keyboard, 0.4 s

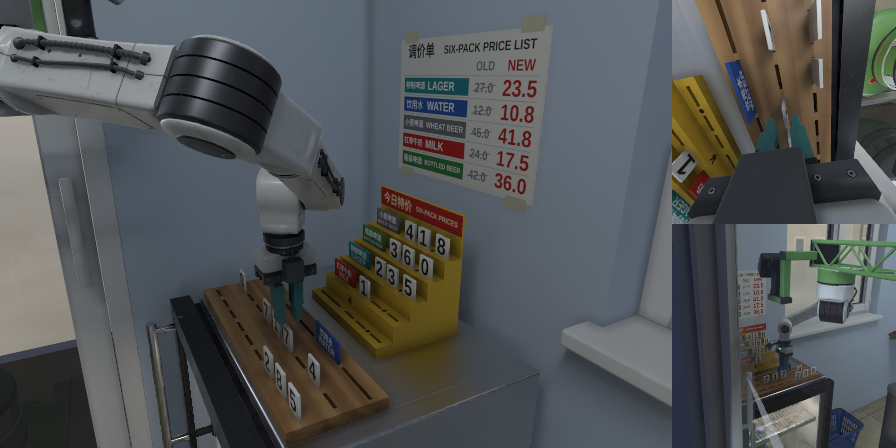R -90 405 761, 0 100 1, -89 1 -45, 21. Base. Camera 492, 0 30 95, 100 1 0

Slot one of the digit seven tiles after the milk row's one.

> a1 f4 s1
